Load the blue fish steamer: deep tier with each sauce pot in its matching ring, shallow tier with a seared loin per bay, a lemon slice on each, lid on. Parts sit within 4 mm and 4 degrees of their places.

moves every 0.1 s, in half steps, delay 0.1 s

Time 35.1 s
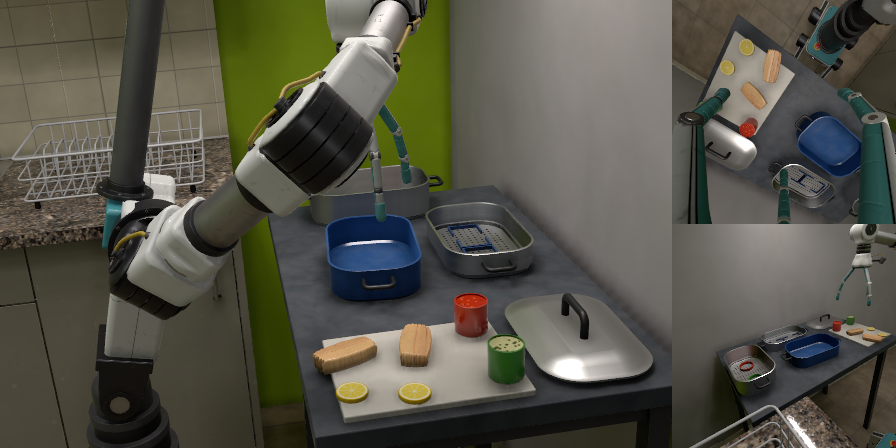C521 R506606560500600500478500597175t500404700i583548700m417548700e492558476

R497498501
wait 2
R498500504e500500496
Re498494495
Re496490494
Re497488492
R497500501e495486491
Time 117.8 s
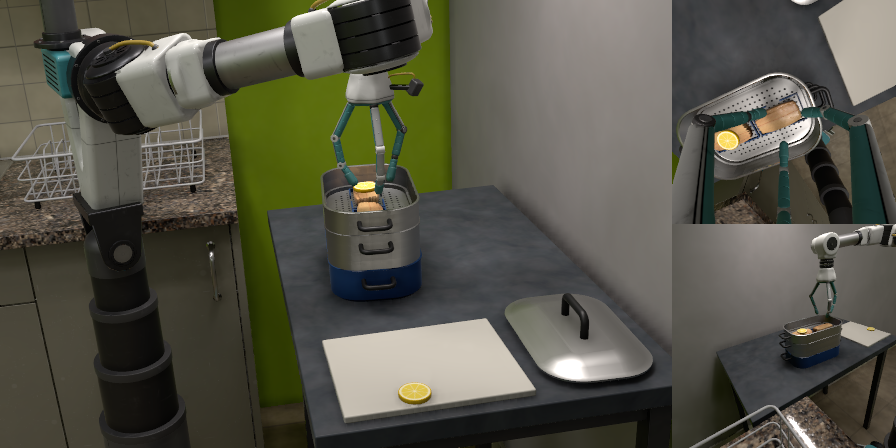C521 R511616603500600500422500437061t500463699i532518699m468518699e510537514

R508510359499508502500
R508520362499508502500
R509534367497508500500
R511548372498508499500
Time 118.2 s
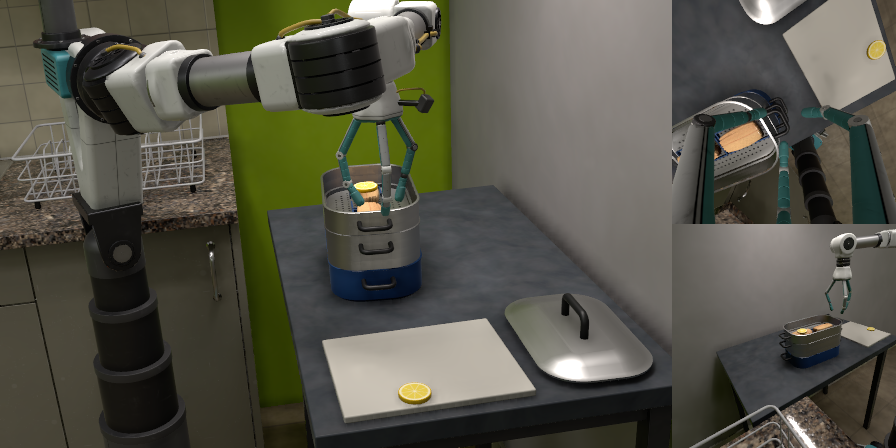C521 R513618579500600501420500441061t500463699i532518699m468518699e497544491

R508560375498508499500
R509568376497508500500
R508572377497508500500
R508574377497508500500
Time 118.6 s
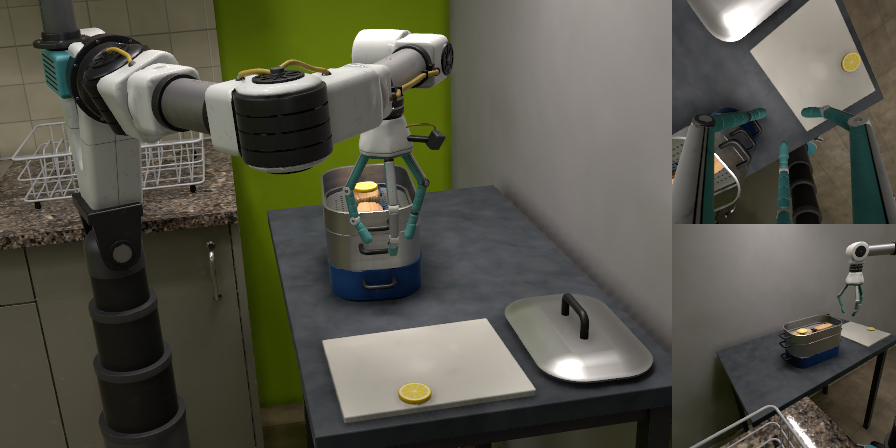C521 R516627557500600501417500444061t500463699i532518699m468518699e482554475

R508574377498508499500e394552440
R508572377e395548447
R508572377498506499500e402546458
R510572379498506499500e410540467
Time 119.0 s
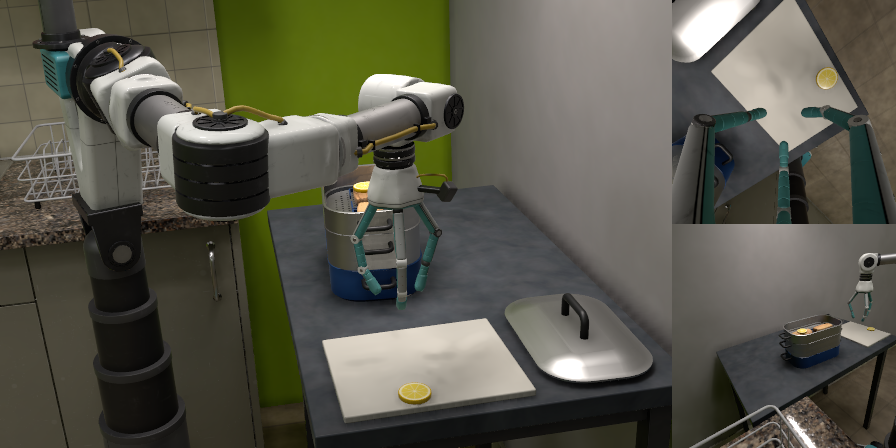C521 R517640537500600500415500448061t500463699i532518699m468518699e465563465

R509570386498508499500
R505566399
R504558422498504499500
R501546450
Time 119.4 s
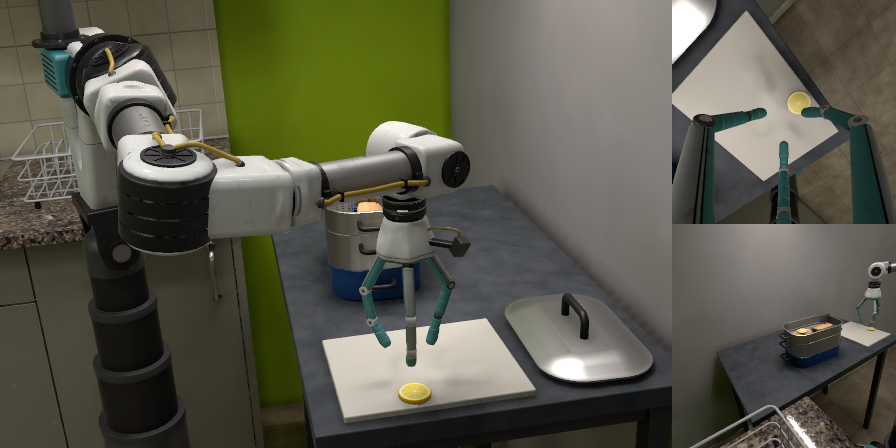C521 R519652517500600500413500451061t500463699i532518699m468518699e452568460

R500530476500502500500
R499516492
R498506499
hold
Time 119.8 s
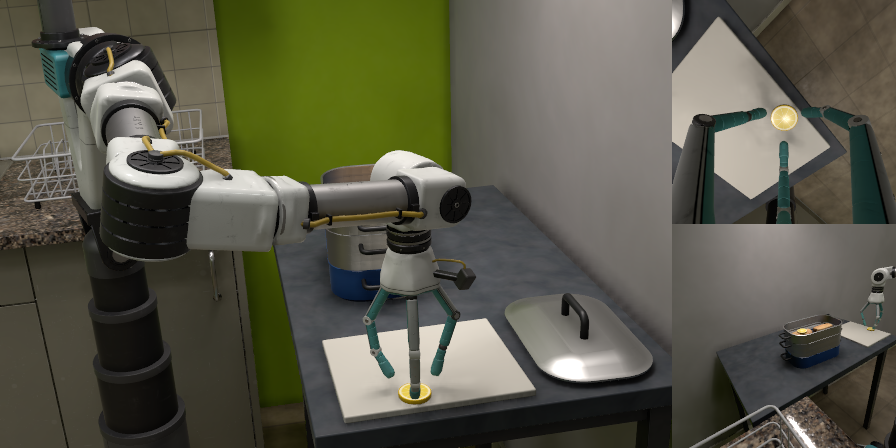C521 R520659510499600500412500452061t500463699i532518699m468518699e449568459

hold
hold
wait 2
R500498503
hold
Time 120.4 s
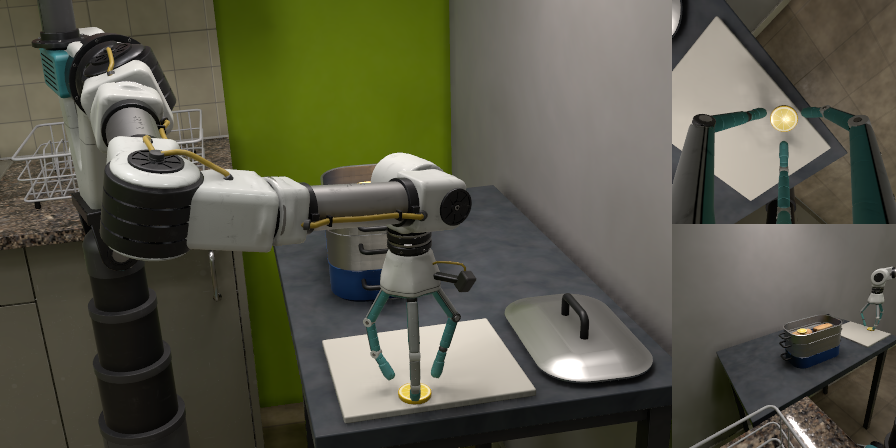C521 R520659510499600500412500452061t500463699i532518699m468518699e449568459

hold
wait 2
R499500502
R499504502
R499514502
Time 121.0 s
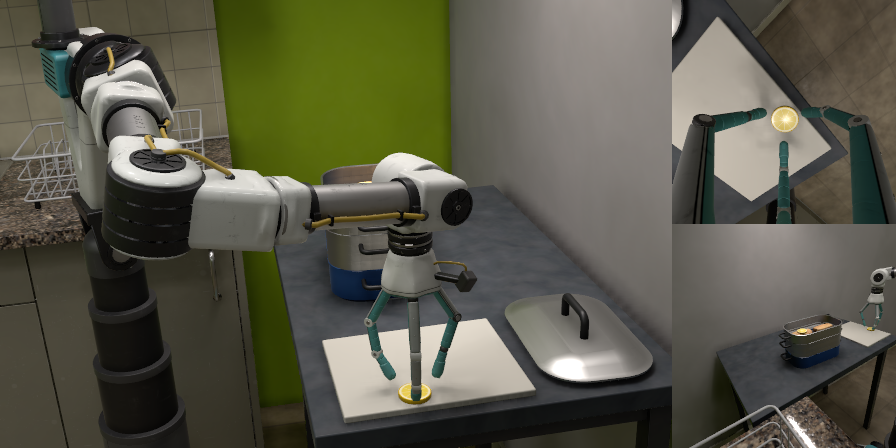C521 R520659511500600500412500452061t500463699i532518699m468518699e449568460

R499520502498500499500
R499518502
R499512502t500502500i498499500m502499500
R499506502t500508500i493496500m507496500
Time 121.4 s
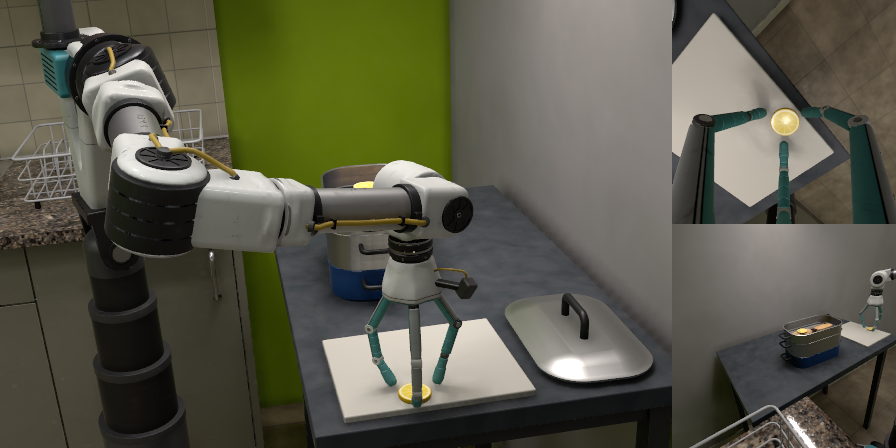C521 R520662511500600500412500452061t500463699i532518699m468518699e451568460

Rt500511500i490494500m510494500
Rt500511500i490494500m510494500
Rt500501500i497499500m503498500
Rt500504499i492496498m508496498
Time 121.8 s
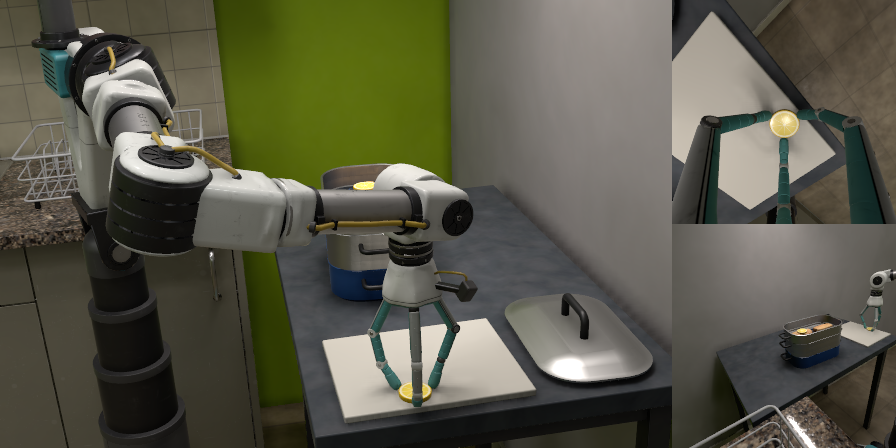C521 R520663511500600500412500452045t500472700i525514700m474515700e451567460

Rt500504498i492496497
Rt500508498i490495497m510495497
Ri491495498m509495498
Rt500507499
R497496500m509495498
R497488503e491512498
R496476505e493510499
R496458517
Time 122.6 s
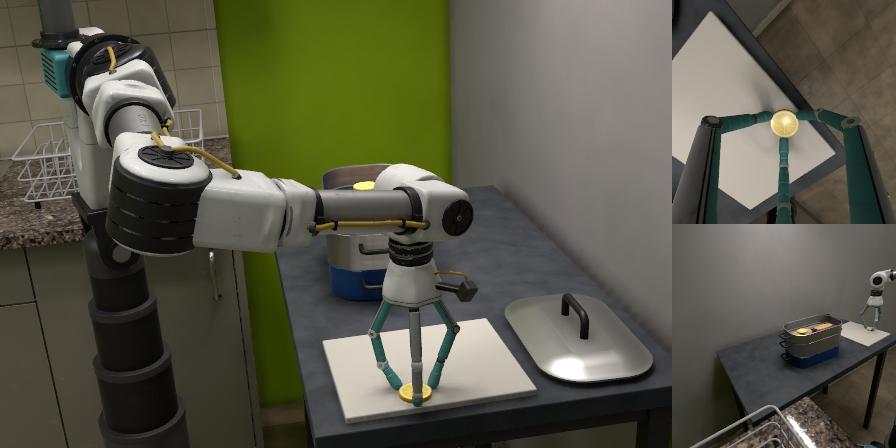C521 R520663511500600499412500452043t500473699i524514699m475514699e451568460

R494444537
R491432566
R488426590
R487422610
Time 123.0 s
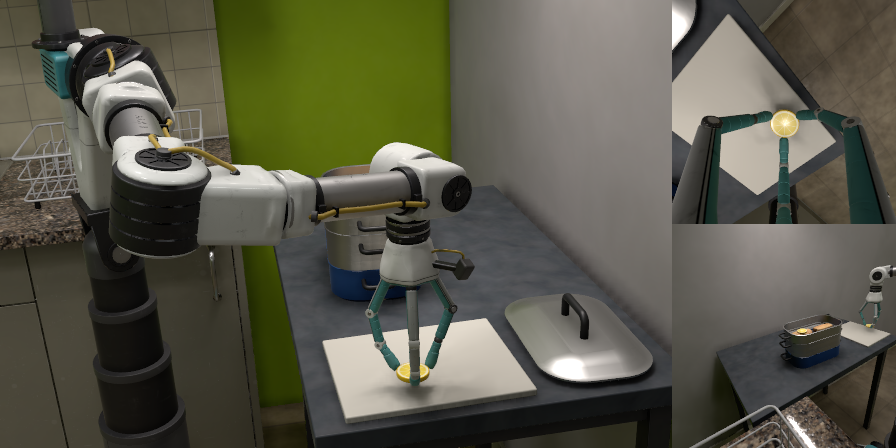C521 R520655516500600500412500452043t500473699i524514699m475514699e452568460

R483422620
R482422625
R482420625
R482420625
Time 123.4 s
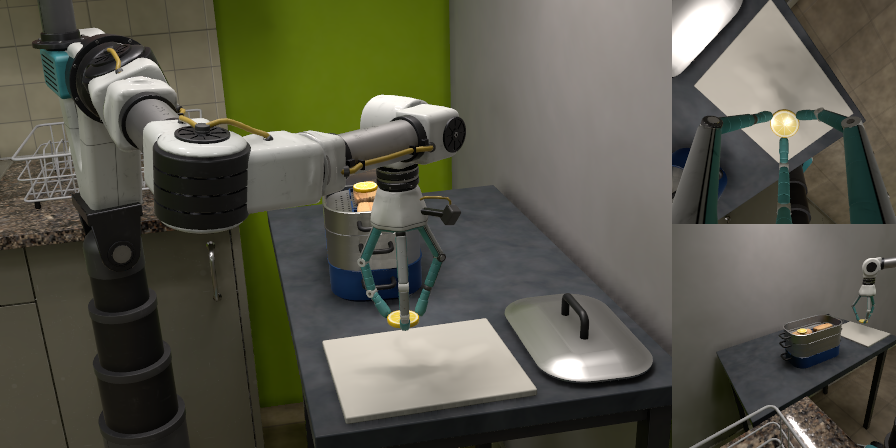C521 R518641537500600499412500452043t500473699i524514699m475514699e468561467

R483420623
R482422625
R484422626e589444572
R482430627e588438581
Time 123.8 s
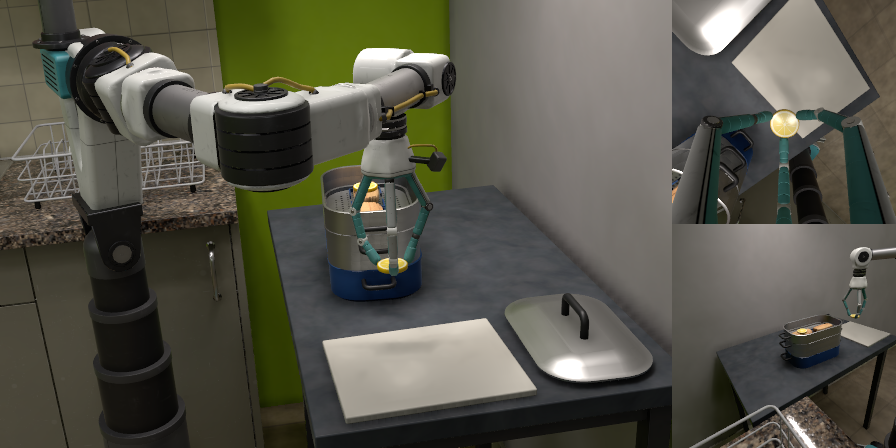C521 R516630555500600499412500452043t500473699i524514699m475514699e481555474

R483438630e585432592
R481456635
R480472639
R481488642
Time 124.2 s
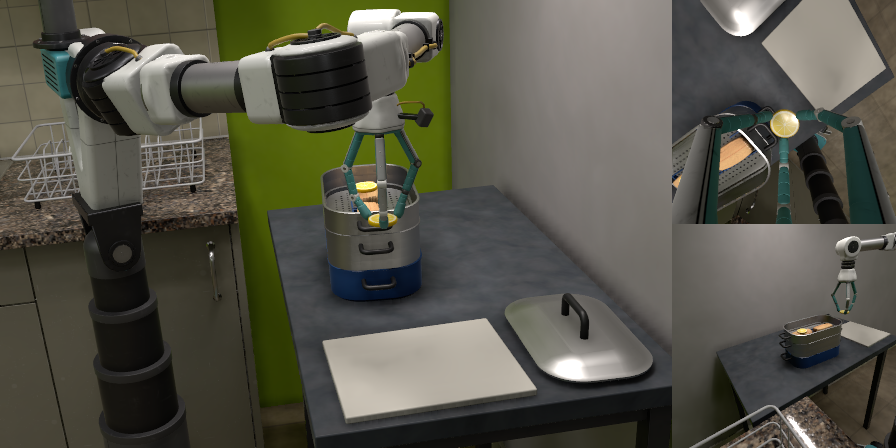C521 R513620576500600499412500452043t500473699i524514699m475514699e496544491

R479502640e566466623
R481516629e555480614
R484528610e543490600
R487534579e529502570
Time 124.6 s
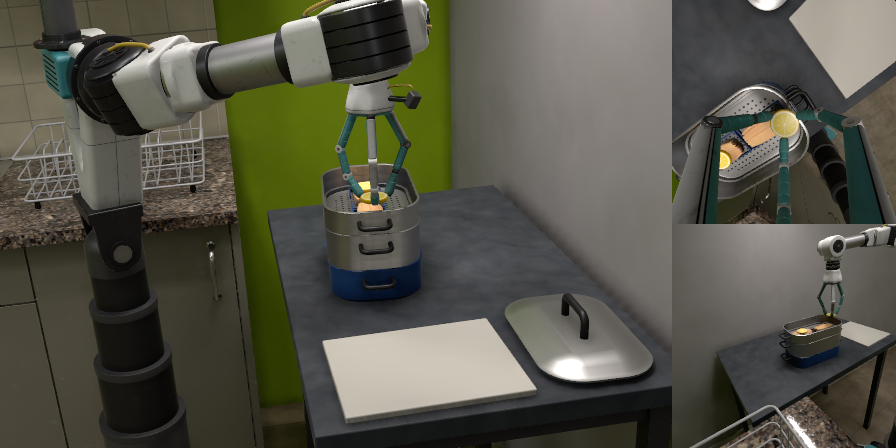C521 R511619599500600499412499452043t500473699i524514699m475514699e509537513

R491534547
R493526523
R496518507
hold
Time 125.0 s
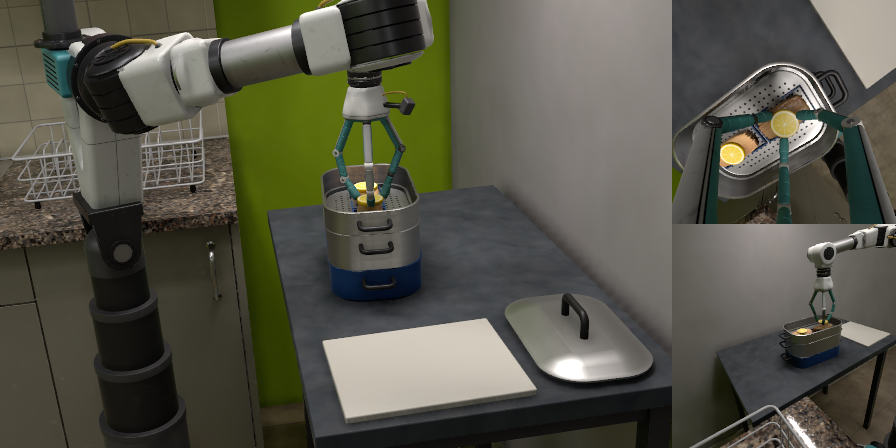C521 R509626610500600499412499452043t500473699i524514699m475514699e513537524

R497502500503500500500
hold
hold
hold
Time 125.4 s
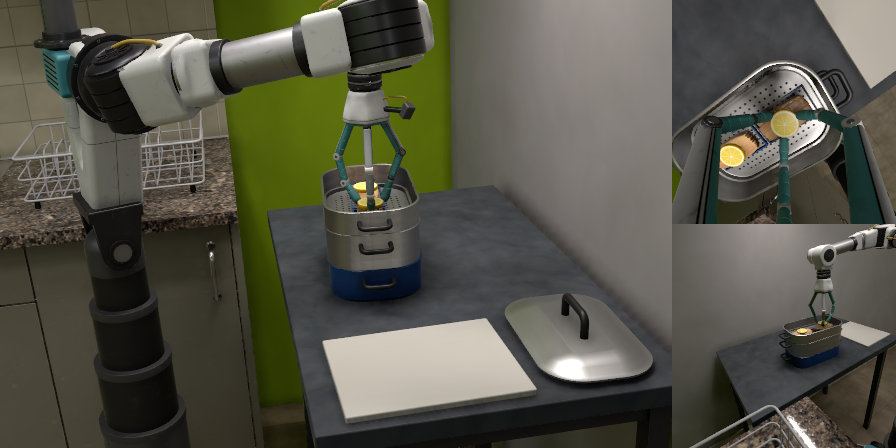C521 R509626610500600500412500452043t500473699i524514699m475514699e513538523

hold
Rt500506499i490495498
hold
hold
R496502502498500499500
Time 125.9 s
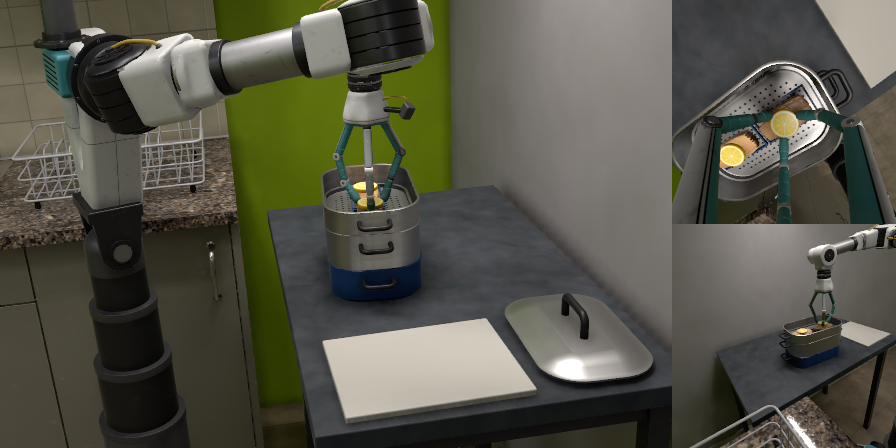C521 R509626610500600500412500452043t500473699i524514699m475514699e513538523

R496506502
R496508502
R497508503t500505499i493496498m507497499
R499506502t500502500i498499500m502499500
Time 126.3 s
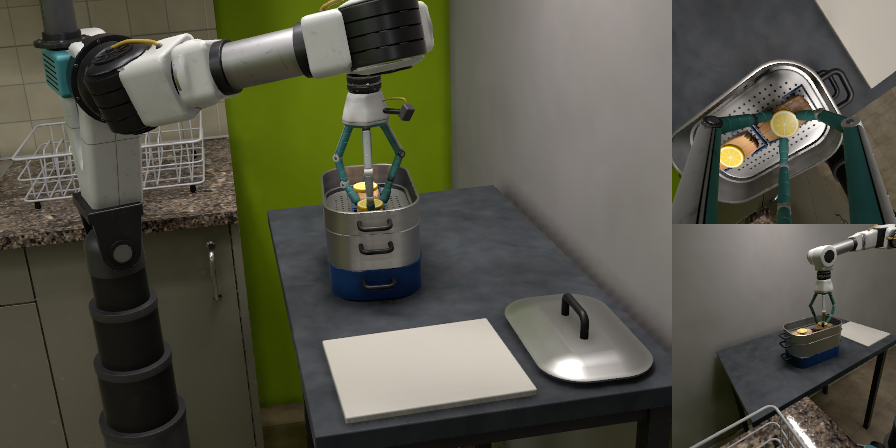C521 R509627610500600500412500453043t500473699i524514699m475514699e513538524

R499504502t500499500i501500500m499500500
Rt500499500i501501500m499500500
Rt500498500i501501500m499501500
Rt500498500i502501500m498501500
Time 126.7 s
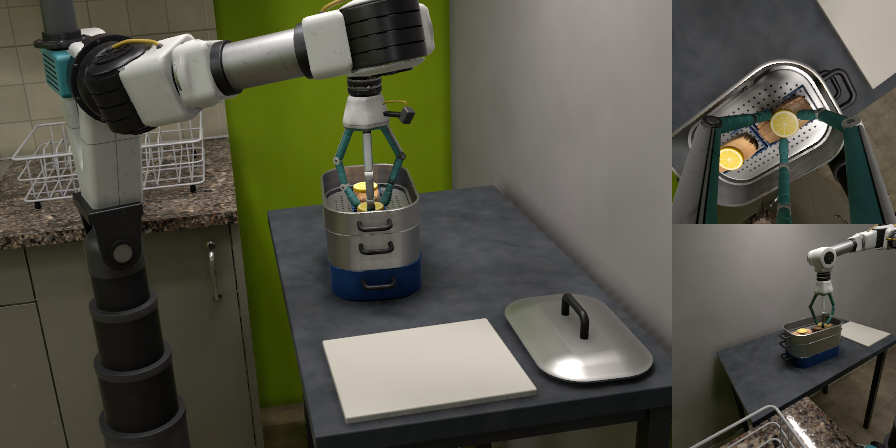C521 R509629610500600500412500452046t500472699i525515700m473515700e513539524

Rt500494500i505503500m495503500
Rt500493500i506503500m494503500
Rt500494500m496502500
hold
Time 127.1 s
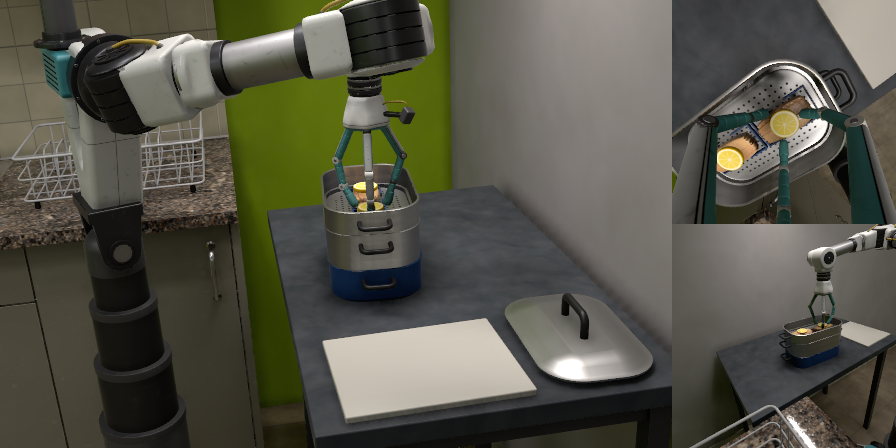C521 R509629610500600500412500452057t500466699i530517700m469517700e513539524

R497494500i501501500
R497490500
R498476499
R504456495500502500500
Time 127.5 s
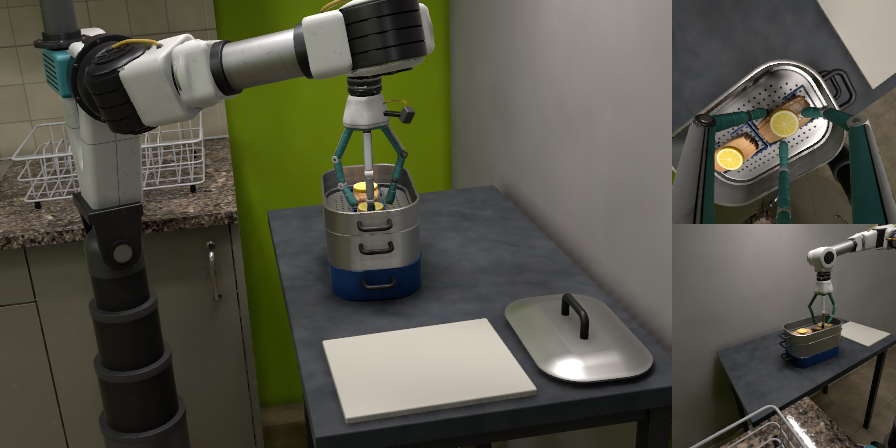C521 R509628610500600500412500452062t500463699i532519700m468518700e513538524

R519440484500504500500t500505500i495497500m505498500
R542434467500506500500
R566446446500510500500t500505500i495497500
R587466427500512500500t500505500i496498500m504497500e472506431
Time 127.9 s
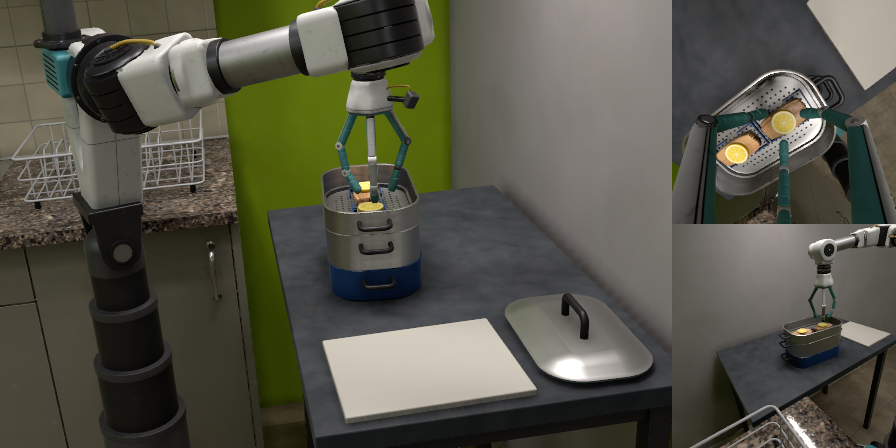C521 R514619607500600500411500454052t500467699i528516700m472516700e511536518

R600484418500514500500t500508498i489494497m511494497e471510430
R607498413498516499500t500501500i498499500m502499500
R607510413498516499500t500499501
R607522413498516499500t500498501
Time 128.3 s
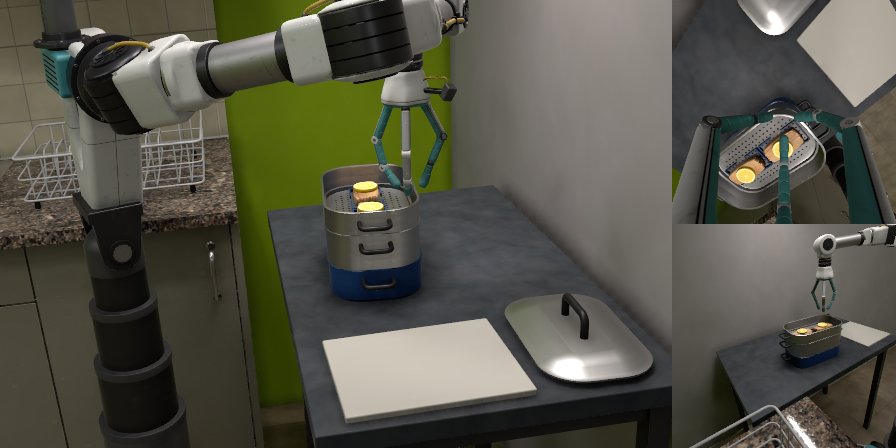C521 R528616595500600500408500461037t500474698i520512698m479512698e507537509

R604534413498516499500m499500500
R603544415498516499500i501500500
R600550418498514499500
R600554418498514499500e498524490
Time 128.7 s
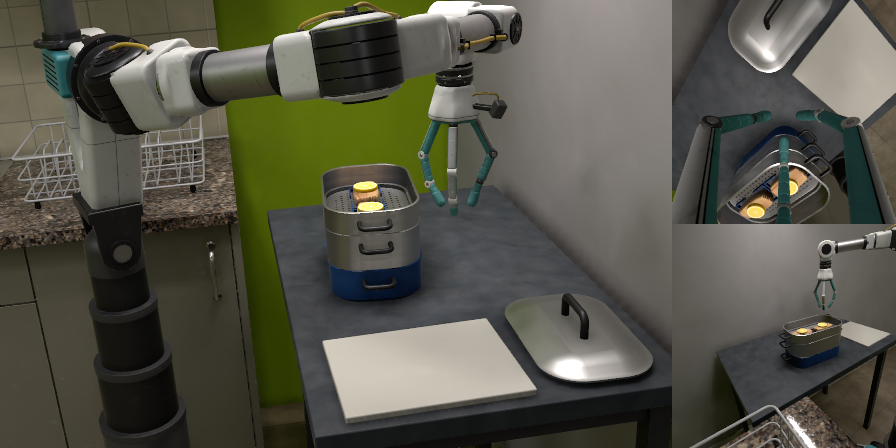C521 R546621581500600500405500470044t500472699i524514700m475514699e505542503

R602554419500514497500e500520494
R600556418500514497500
R600554418500514497500
R600556418498514499500
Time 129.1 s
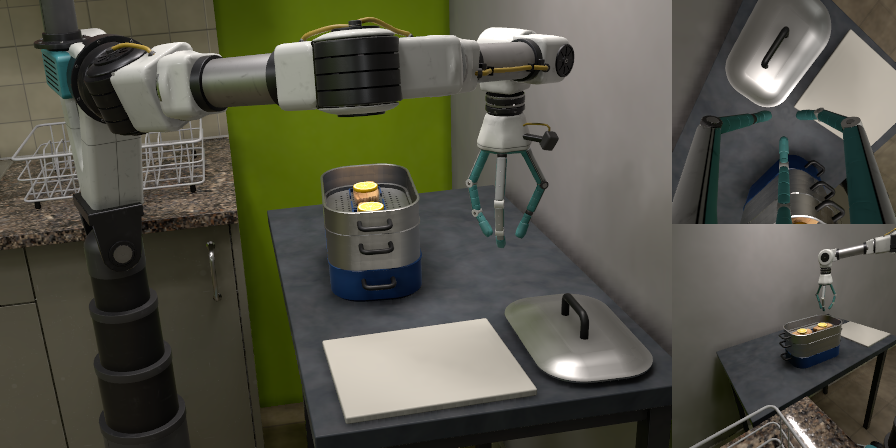C521 R564631567499600500403499477044t500472699i525514700m475514699e505546502

R595554424500514497500
R583552432500512497500
R561544447500510497500
R537536466
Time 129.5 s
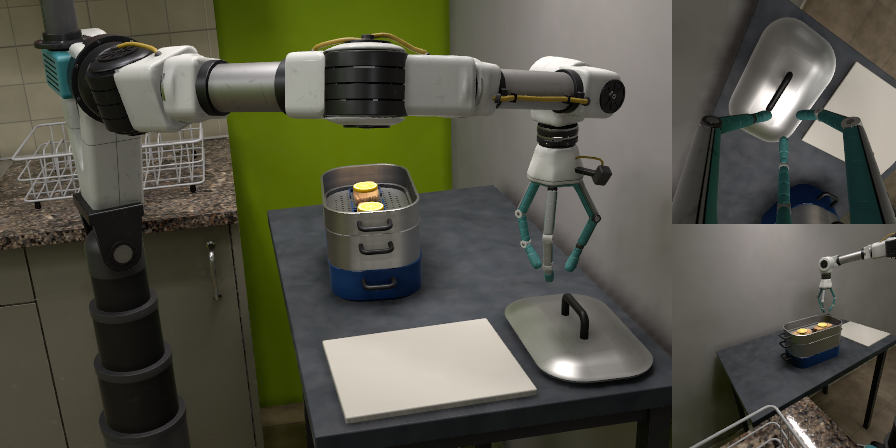C521 R580641554499600500401499485044t500472699i525514700m475514699e507551505

R519526484
R505514497
R498506499
hold
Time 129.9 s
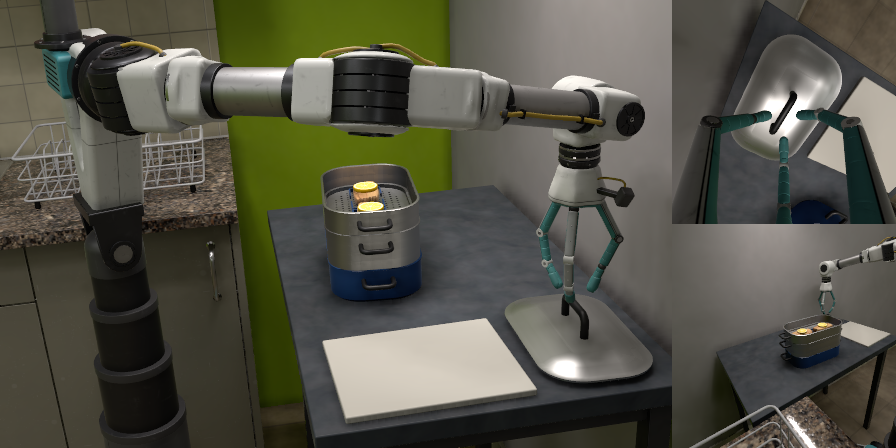C521 R586646549500600500401500488044t500472699i525514700m475514699e509554507

hold
R496498502500502500500
hold
hold
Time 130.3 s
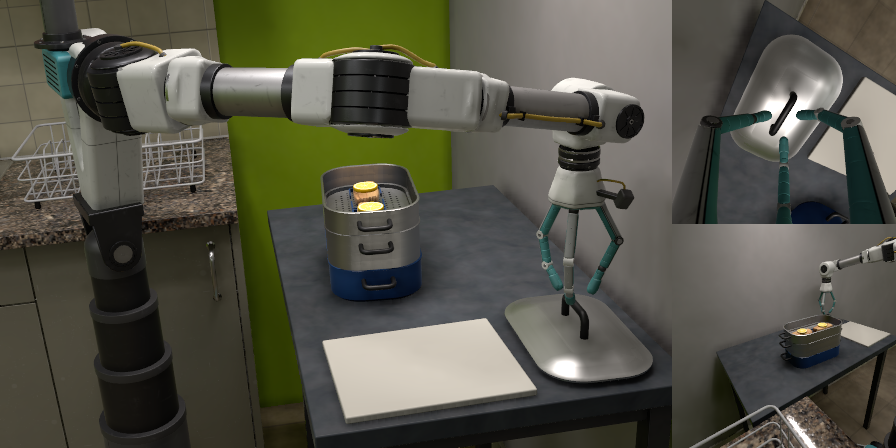C521 R586647549500600500401500488044t500472699i525514700m475514699e509554507

R499504502
R499514502
R499532502
R497544503t500502500i497498500m502499500
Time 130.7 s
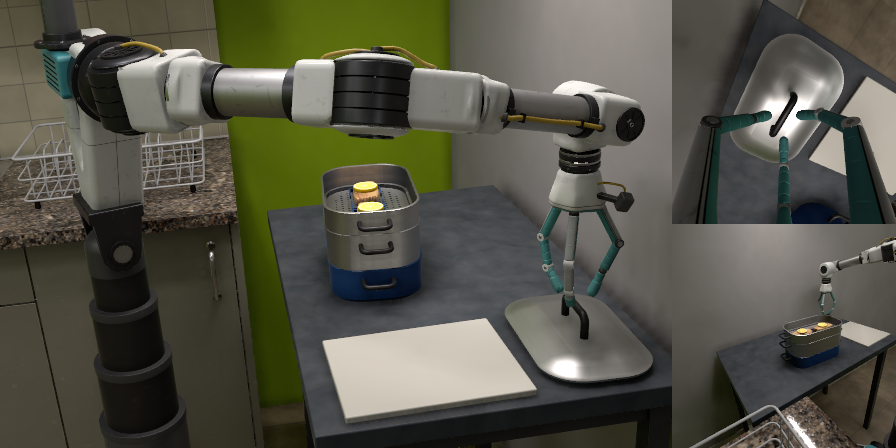C521 R586649549500600500401500489044t500472699i525514700m475514699e509555508

R496540502t500508500i492496500m507496500
R496526502t500505500i495497500m504498500
R497512500t500505500i495497500m504498500
R497504500t500505500i495497500m504498500
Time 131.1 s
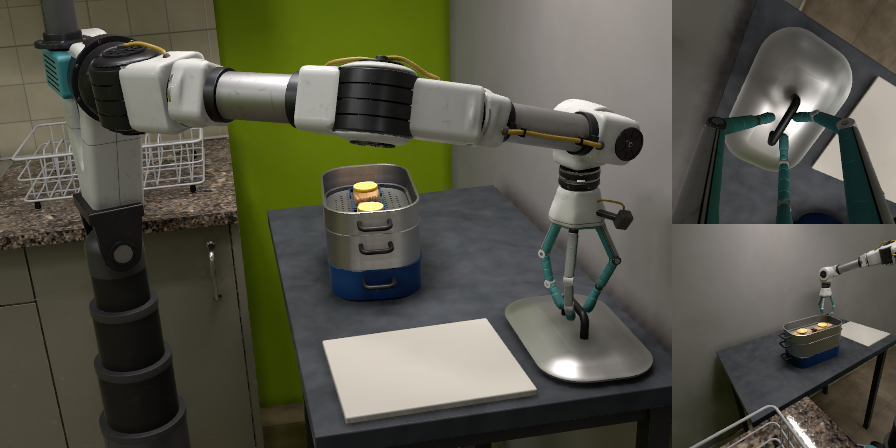C521 R586655549500600500401500489032t500478699i519511700m480511699e509557509

hold
Rt500505500i495497500m504498500
Rt500505500i495497500m504498500
Ri495497500m504498500
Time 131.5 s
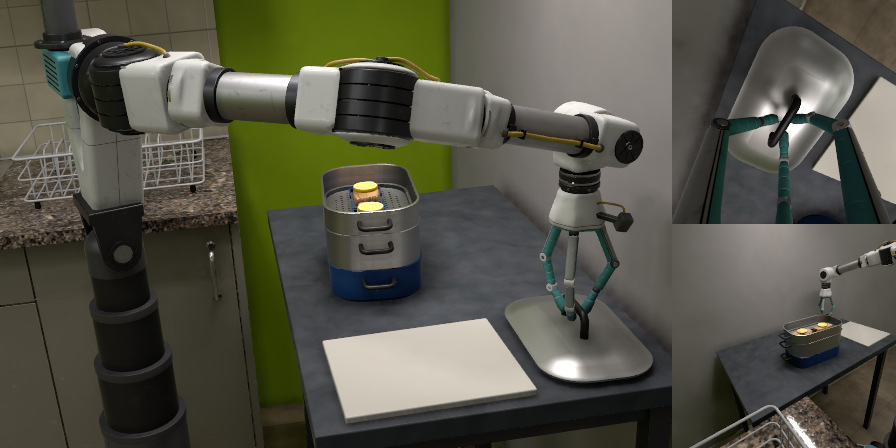C521 R586656549500600500401500489019t500484699i513507700m485509699e510558509

Rt500505500i495497499m504498500
Rt500504500i495497499m504498500
Rt500505500i495497499m504498500
R496496502t500501500m504498500
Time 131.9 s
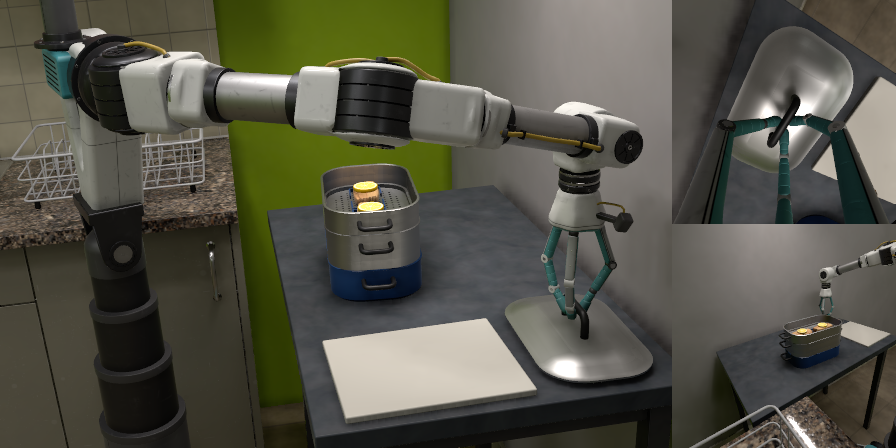C521 R586656549500600500401500489007t500490700i507505700m491506699e510558509

Rt500499500i496497500m504497500
Rt500499500i496496500m504497500
R496492502i496497500m504497500
R497488500m505497500
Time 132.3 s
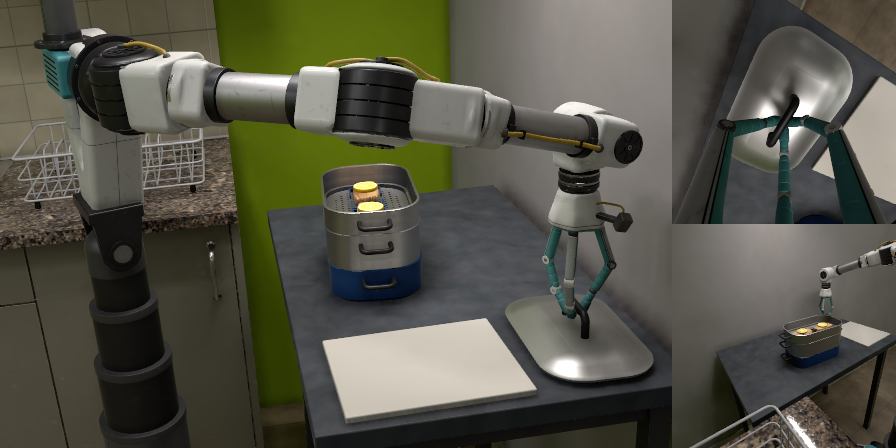C521 R586656549500600500401500488004t500488700i505503700m494504700e509558509

R496480502t500507498i492495496m507496497
R496470502t500514495i484491492m514492493
R492456506t500519492i478487488m520488488
R484442513
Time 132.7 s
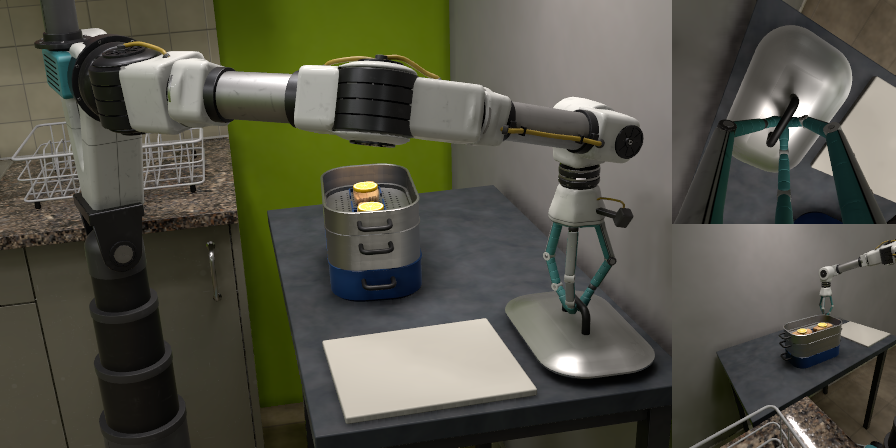C521 R586652549500600500401500488000t500491699i503502699m496502699e509556508

R475432523m520489490e494468489
R463420534t500516494
R452414543500502500500
R440406554
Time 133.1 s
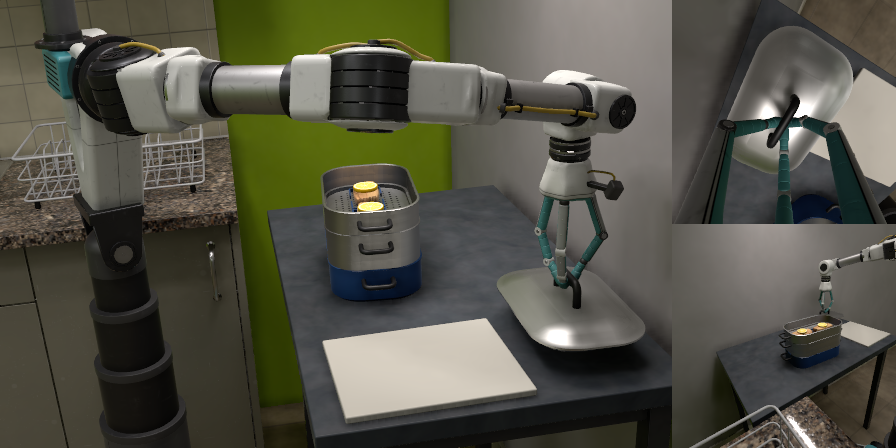C521 R582643553500600500401500489000t500492698i503502699m496503699e508552506

R432402563500502500500
R427400569
R424400569500502500500
R424400569
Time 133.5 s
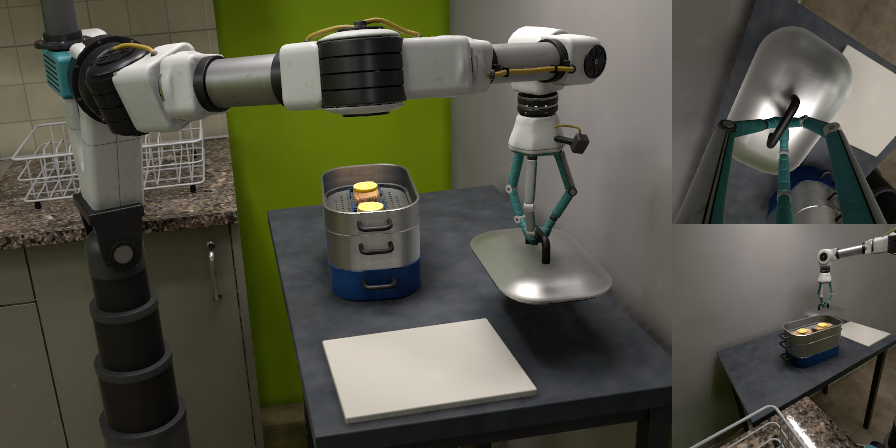C521 R572627563501600500401501490000t500492698i503502699m496503699e506546503

R423404571
R420412574500502503500e503466515
R416424578e504466520
R412438583e506468524
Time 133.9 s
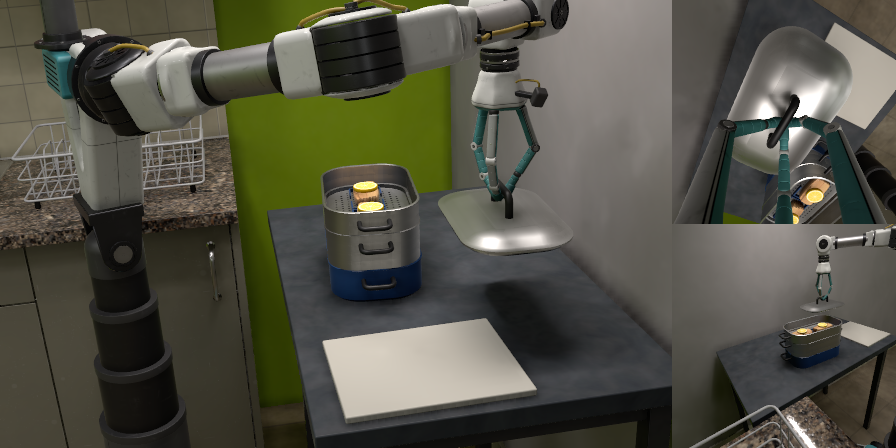C521 R558611577500600500400500491000t500492698i503502699m496503699e505539505

R407454589500502500500
R403470591500504500500
R399478595
R398486597
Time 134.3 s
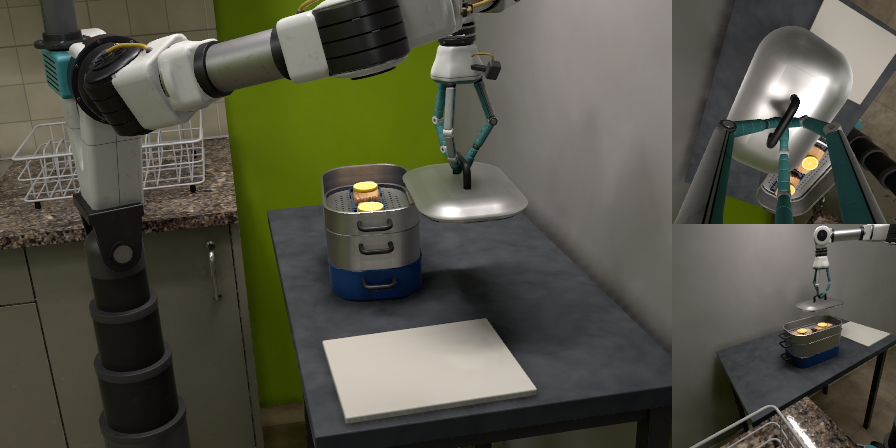C521 R545605590501600500400501492000t500492698i503502699m496503699e506535509

R398488597502502501500e518480553
R398492597e517476560
R398492597500504500500e518474565
R400494594e516476570
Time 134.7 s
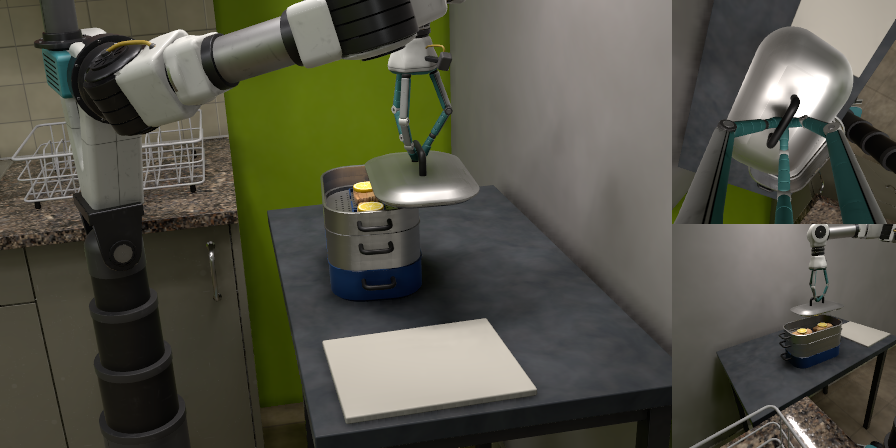C521 R528604606500600500400500493000t500492698i503502699m496503699e509531518

R406494588e515480571
R416498576502502501500e512486563
R432502563e508490555
R448506545
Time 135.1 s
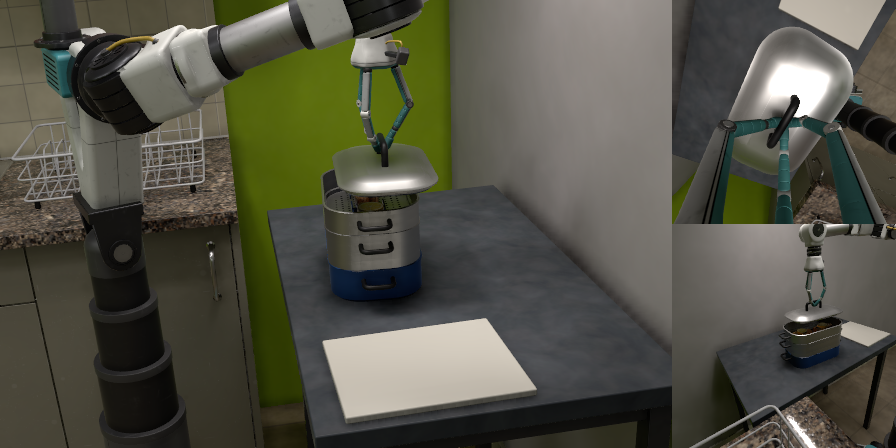C521 R513604620501600500400501495000t500492698i503502699m496503699e512527531

R465508531
R480508517
R488506508
hold
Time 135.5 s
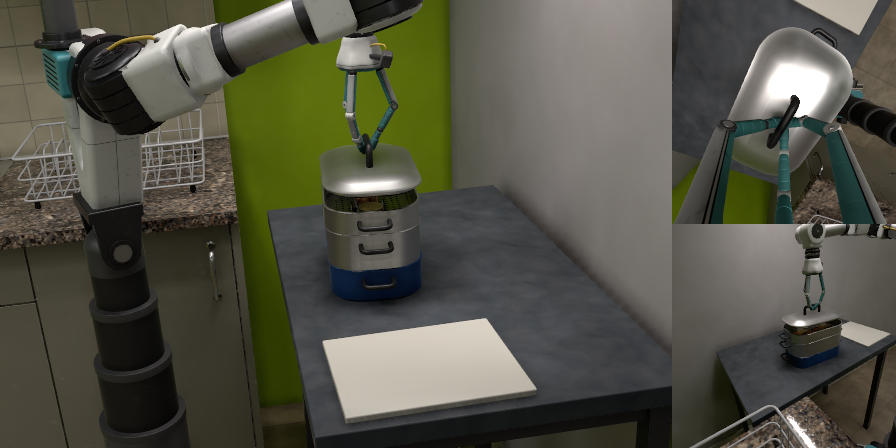C521 R508606625500600500400500495000t500492698i503502699m496502699e513526537

R496500502
hold
hold
hold
R496502499500502500500
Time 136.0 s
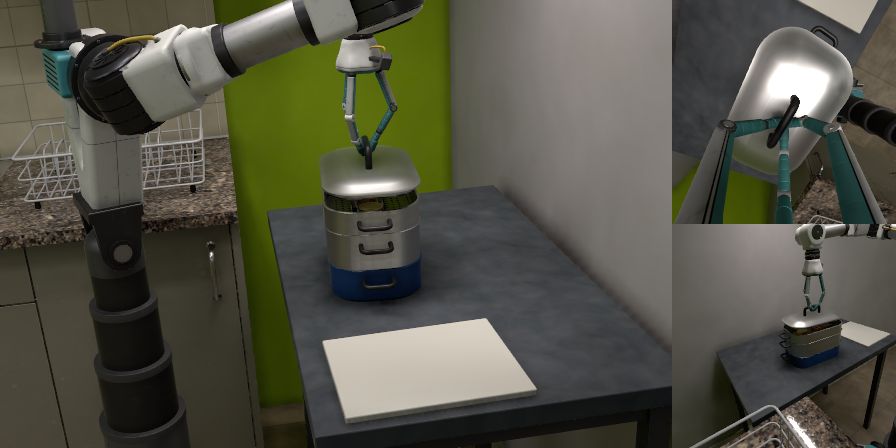C521 R508607625500600500400500495000t500492698i503502699m496502699e513526537

R496512499
R496528499
R496540499498502499500
R497538500
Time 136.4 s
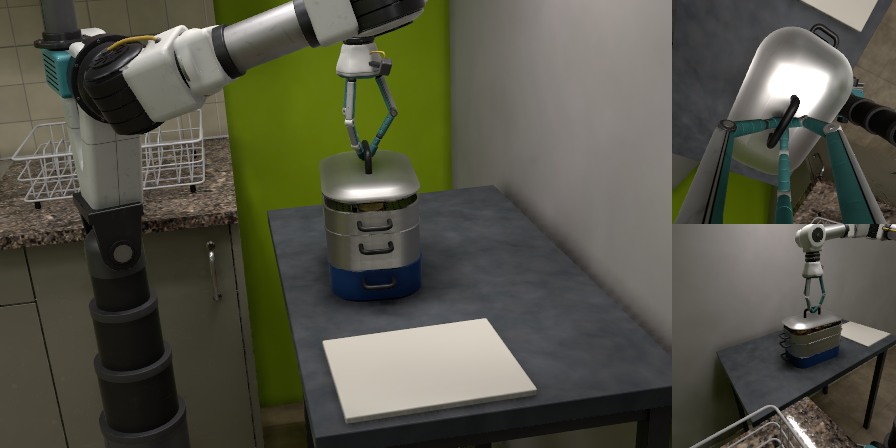C521 R508611625500600500400500496000t500492698i503502699m496502699e514528537

R499528502m519489491
Rt500507497i489493494m510494495
R499506502t500492500i507504499m493504499
Rt500480501i520511500m481511501
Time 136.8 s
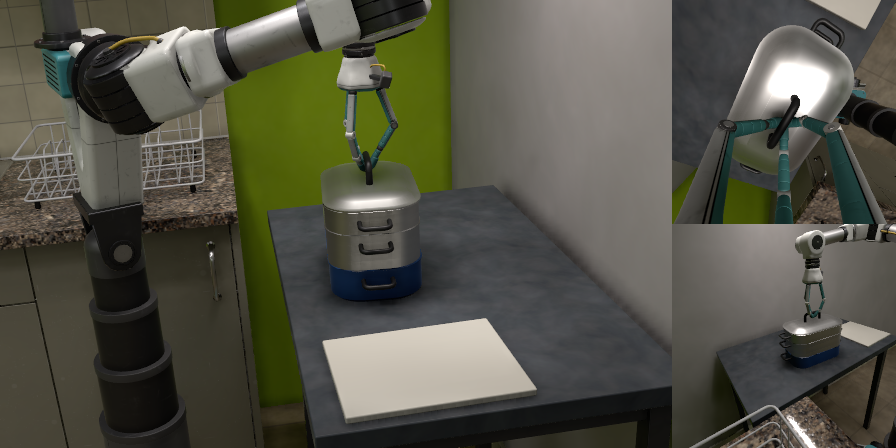C521 R508615625500600500400500497000t500492698i504502699m495502699e514530538

Rt500479502i520512501m481511502
Rt500488501i514508501m487508501
Rt500497500
hold
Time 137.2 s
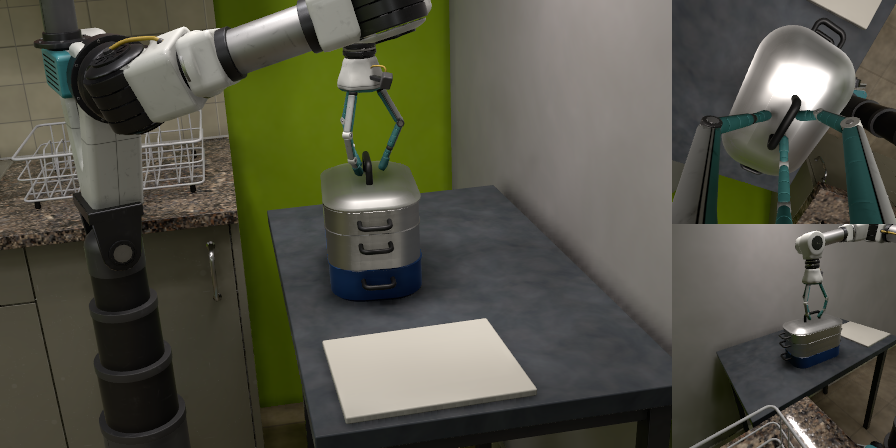C521 R508615625500600500400500497043t500471700i524514699m476514700e514530538

hold
R497492500
R497486500
R497466500
R498448496
R506434481
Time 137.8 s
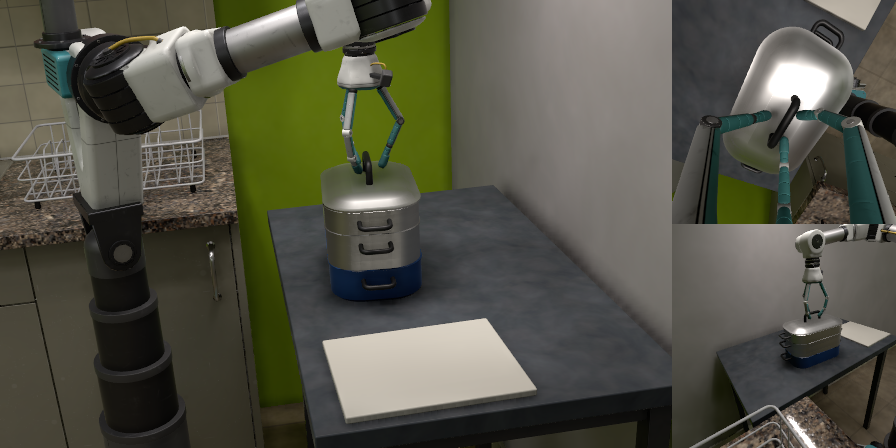C521 R508613625500600499400500497044t500471699i524514699m476514699e514529538

R518430460t500497500i503502500m497501500
R535440432t500491500i508505500m492504500e480492422
R549452407t500487500i512507500m488507500e474502401
R556462390t500484500i514508500m486508500e469512389
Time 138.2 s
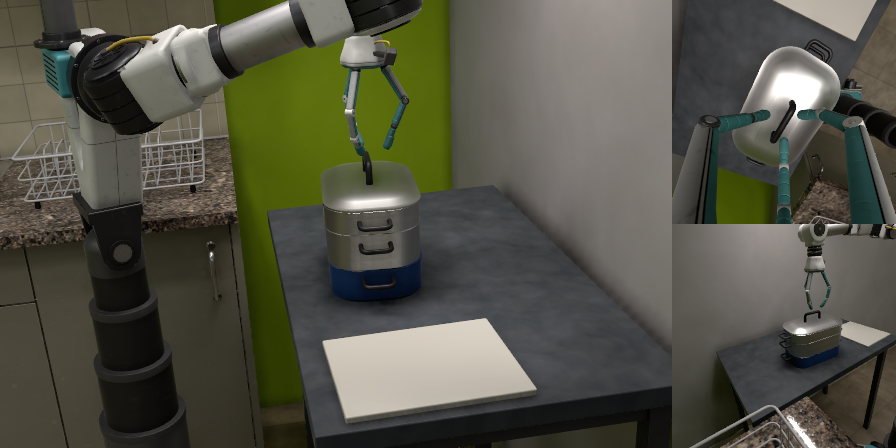C521 R511603620501600500400501497052t500467699i528516699m472516699e512526531

R559466382t500484500i515508500m485509500e466522389
R561468381t500483500i515509500m485509500e464526395
R561470384t500483500i515509500m485509500e462526404
R553476395t500488500i511507500m489506500
